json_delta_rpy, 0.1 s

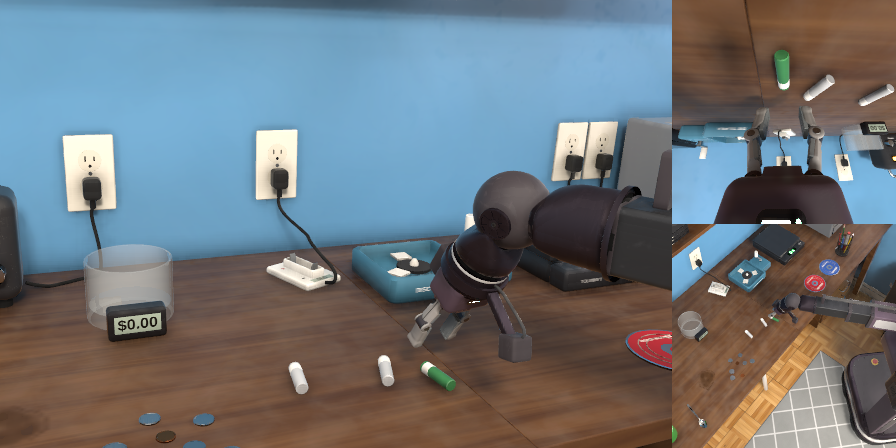R 307 731 54, 30 40 -86, -80 60 0, 33. Camera -404 565 394, 89 36 -29, 39 -92 4

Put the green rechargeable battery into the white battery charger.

{"arm": {"position": {"x": -0.4, "y": 0.2, "z": -7.4}}}
